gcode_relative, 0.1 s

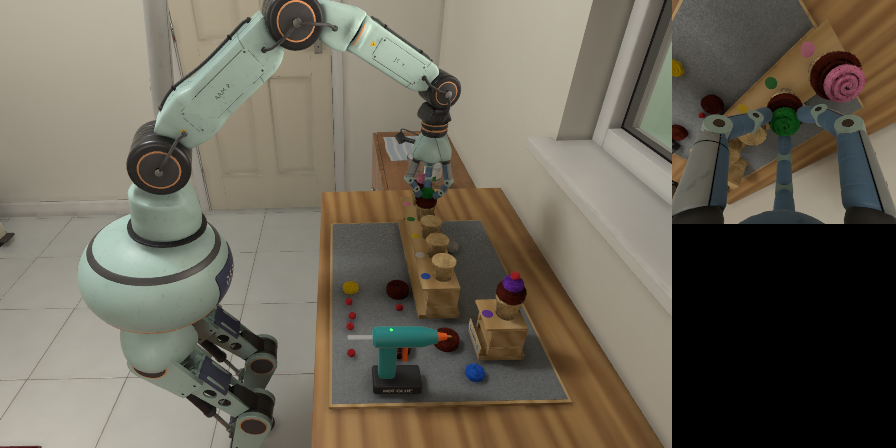R 548 116 933, -1 0 -100, 96 30 -1, 33, tips 0 -24 146, 22 13 146, -21 12 146. Base. Camera 305 -843 1487, 1 83 -56, 100 -3 -3

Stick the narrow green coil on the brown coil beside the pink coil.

G91 G1 X0.0 Y0.0 Z0.0 A0.0 B0.0 C0.0 S38.0
M100 (thumb) 0.0 -2.4 0.0
M100 (index) 2.4 1.0 0.1
M100 (middle) -2.1 1.2 0.0
